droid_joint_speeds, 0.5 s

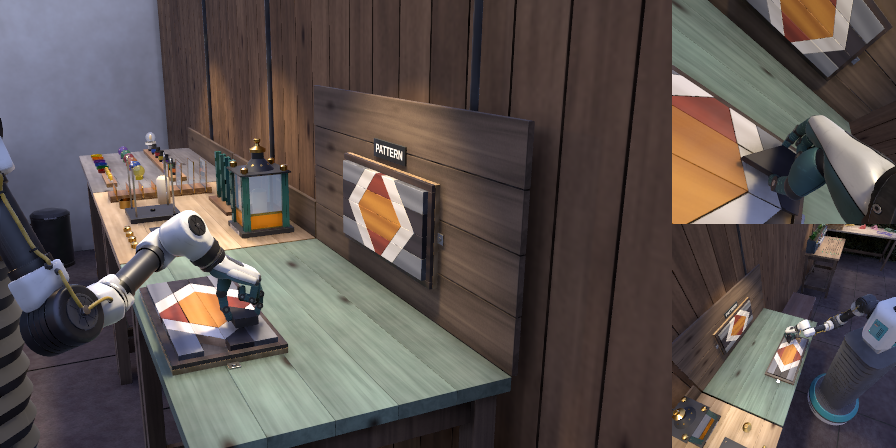R joints -3 27 106 -4 -77 53, 413 -431 66, 2 -3 -100, 70 -71 4, 28, tips 15 17 124, 14 75 125, 7 45 63, -10 42 57, -22 41 51. Torso joints 460. Base. Camera -728 -1103 622, 89 36 -27, 37 -93 -1

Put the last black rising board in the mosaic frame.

[-0.58, 0.21, 0.44, 0.00, 0.04, 0.34, 0.86, 0.000, 0.000, 0.000, 0.000, 0.000, 0.000, 0.000, 0.000, 0.000, 0.000, 0.000, 0.000, 0.000, 0.000, 0.000, 0.000, 0.000, 0.000, 0.000]
